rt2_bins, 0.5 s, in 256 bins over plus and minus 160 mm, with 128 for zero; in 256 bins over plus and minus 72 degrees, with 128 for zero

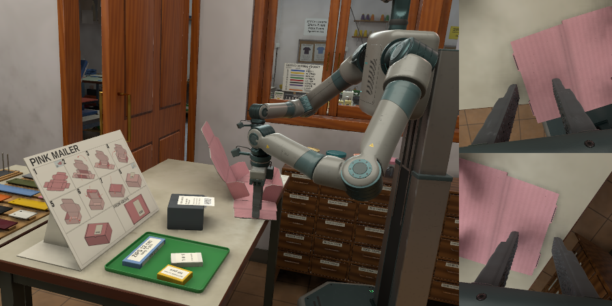R 510 -276 27, -2 10 -99, 14 -98 -10, 51. L 509 247 28, -2 -10 -99, -13 -99 10, 51. Base. Camera 565 1509 535, 4 -97 -24, -100 -5 6

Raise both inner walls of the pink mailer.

0 128 138 124 128 128 128 154 128 117 124 128 128 128 154 128 128 128
